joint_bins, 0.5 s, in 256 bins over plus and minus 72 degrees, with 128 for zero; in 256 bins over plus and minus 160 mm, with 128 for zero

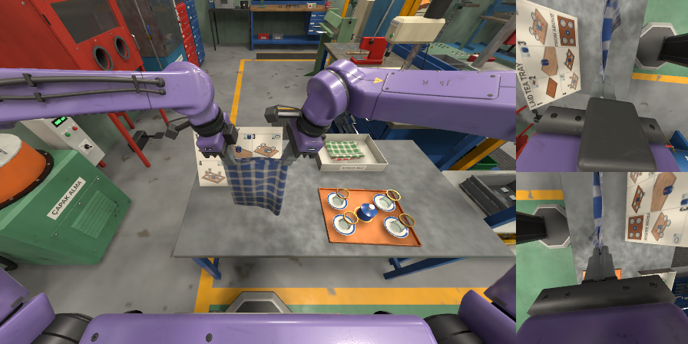R joints 145 36 55 110 112 76 -64, 455 -78 1204, 13 25 -96, 98 14 17, 3. L joints 149 31 50 109 -23 -74 -23, 455 76 1204, 13 -21 -97, -98 13 -16, 3. Torso joints 831. Base. Head 0 50. Camera 127 0 1543, 64 0 -77, 0 -100 0

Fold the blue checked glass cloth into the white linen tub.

128 127 128 126 128 130 127 0 128 128 128 127 129 127 128 0 128 128 128 128 128 128
